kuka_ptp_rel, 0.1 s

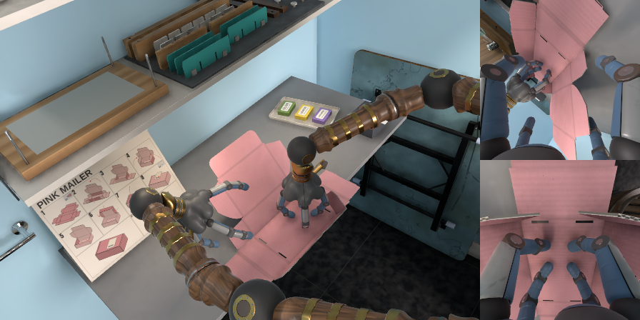R joints 27 78 -101 87 77 -79 -70, 722 -71 918, 2 -1 -100, -68 74 -2, 53, tips 0 -38 176, 34 0 175, 0 34 175, -34 -1 176. L joints 24 69 -63 39 103 -96 -88, 834 142 1035, -24 -69 -68, 9 68 -72, 180, tips 0 100 179, 100 0 179, 0 -100 179, -100 0 179. Torso joints 417. Base. Camera 219 594 1940, 56 -48 -67, -73 -67 -13

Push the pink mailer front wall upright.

R: PTP_REL {A1 -0.01, A2 0.03, A3 0.01, A4 0.05, A5 0.01, A6 -0.03, A7 0.05}
R: GRIP(64.2)
L: PTP_REL {A1 2.64, A2 -1.55, A3 -0.71, A4 4.10, A5 2.10, A6 1.46, A7 1.04}
L: GRIP(179.9)
